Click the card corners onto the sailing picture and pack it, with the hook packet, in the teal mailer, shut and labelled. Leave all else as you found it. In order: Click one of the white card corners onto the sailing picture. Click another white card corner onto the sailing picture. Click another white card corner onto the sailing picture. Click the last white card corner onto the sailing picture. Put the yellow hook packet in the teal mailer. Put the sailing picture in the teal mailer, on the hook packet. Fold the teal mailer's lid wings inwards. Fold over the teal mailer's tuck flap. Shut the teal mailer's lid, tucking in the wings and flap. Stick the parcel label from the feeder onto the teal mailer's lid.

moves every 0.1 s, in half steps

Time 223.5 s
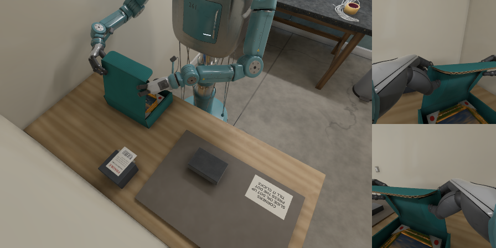C558 R406670431555557439450465421002t516541620i522557623m504558623e425656541 L450670402422558526552535578001t519459620i528443623m504442622e569661428

R514532515487502508500t500508498i498492498m500496499 L504532522487498508500t496491497i493508497m501503499
R514534512487500508500t498502500i498496499m500498499 L504534519487500505500t496499500i496504499m500501500
R508528503t498497502i499498500m500498500e517514507 Lt496504502i498502500m500501500
R502518497t498495502i500501501m500499500 L493518500498500499500t497506502i499499500m500500501
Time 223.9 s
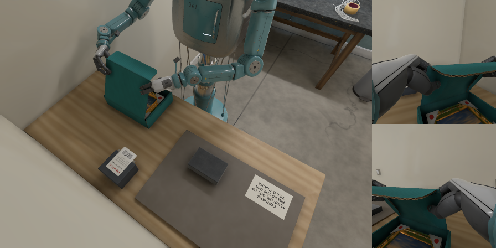C558 R408674434552555434451456425004t516539622i521557623m504558623e431660544 L452673406419555521549543575004t516460621i521442623m504441623e571666434

Rt499496501i500502501m500501501 Lt499503502i500500501m500501501
Rt499497501i500503501m500502501 Lt501501501m500500501
Rt500498500m500502501 L502502501t501500501i500500501
Rt501498500i500502500 Lt502500500
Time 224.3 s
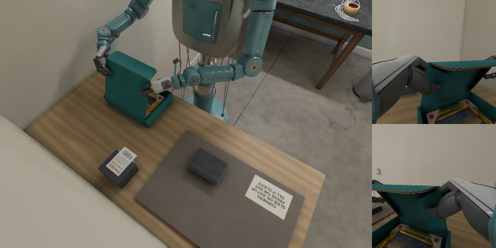C558 R408675434552555434451456425013t514533624i521561625m504561625e430660544 L451675405419556520549544575011t514466624i521440625m504440625e571666434

Lt501501500i499500500
Rt501499500i500501500 Lm500500501
hold
Lt501500500i501500500
